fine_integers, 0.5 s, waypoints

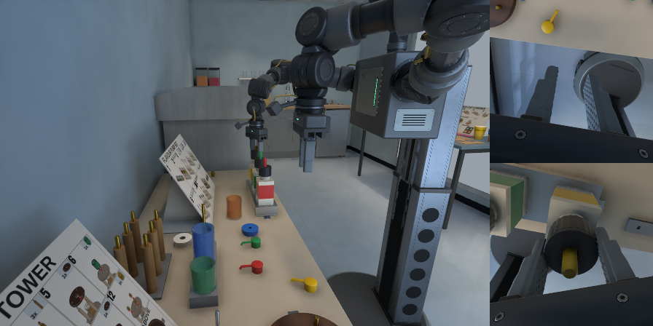R 553 -98 180, 0 0 -100, 59 -81 0, 47. L 423 456 302, 0 0 -100, 10 -100 0, 28. Base. Camera 525 1055 486, 7 -95 -29, -100 -7 -1
55340,-9848,17960,29884,9655,-11,4667,42324,45632,30182,-31335,-1525,-26,2847,0,0,0

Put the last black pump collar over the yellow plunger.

55361,-9841,17856,31055,4722,5,3897,42372,45580,30208,-31405,-1535,23,2847,8,0,-1
